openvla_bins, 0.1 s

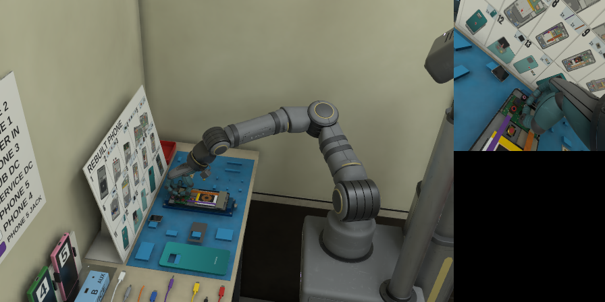R -142 131 1384, -4 89 46, -98 -12 17, 0, tips 15 29 90, 16 47 92, 5 37 57. Base. Camera 928, 3 -82 -57

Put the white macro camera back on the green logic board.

128 128 128 128 128 128 13 128 128 128 128 128 128 128 128 128 128 128 128
